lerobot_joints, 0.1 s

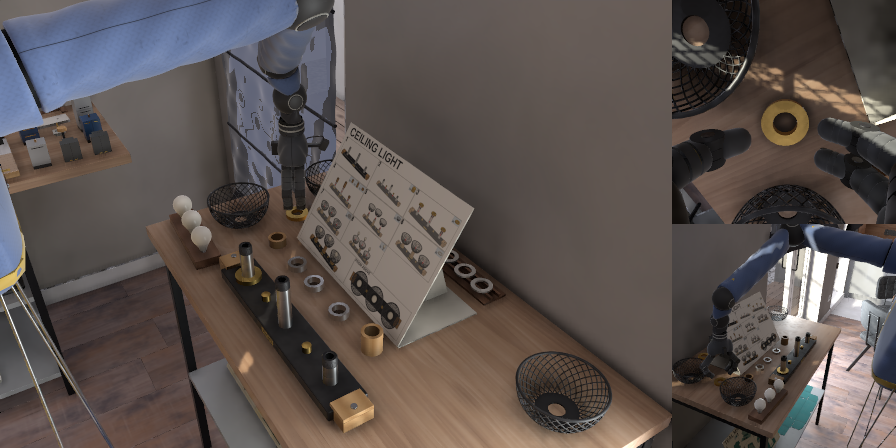R joints 98 -1 -126 82 -55 12 -66, 779 140 52, 0 0 -100, -50 -87 0, 58, tips 0 -41 166, 15 39 167, -15 40 167. Torso joints 827. Base. Camera 178 -1085 877, 42 72 -55, 86 -51 -2
{"j1.pos": 98.1, "j2.pos": -0.8, "j3.pos": -125.9, "j4.pos": 82.2, "j5.pos": -55.0, "j6.pos": 12.3, "j7.pos": -65.9, "grip.pos": 38, "thumb_x.pos": 0.0, "thumb_y.pos": -41.0, "thumb_z.pos": 165.7, "index_x.pos": 15.2, "index_y.pos": 39.3, "index_z.pos": 167.3, "middle_x.pos": -15.2, "middle_y.pos": 39.6, "middle_z.pos": 167.1, "t1.pos": 827.2, "forward.pos": 0.0, "left.pos": 0.0, "turn_left.pos": 0.0}

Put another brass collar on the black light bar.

{"j1.pos": 96.5, "j2.pos": -1.2, "j3.pos": -126.6, "j4.pos": 80.9, "j5.pos": -54.3, "j6.pos": 11.4, "j7.pos": -66.4, "grip.pos": 38, "thumb_x.pos": 0.0, "thumb_y.pos": -41.1, "thumb_z.pos": 165.6, "index_x.pos": 15.2, "index_y.pos": 39.2, "index_z.pos": 167.4, "middle_x.pos": -15.2, "middle_y.pos": 39.5, "middle_z.pos": 167.2, "t1.pos": 827.2, "forward.pos": 0.0, "left.pos": 0.0, "turn_left.pos": 0.0}
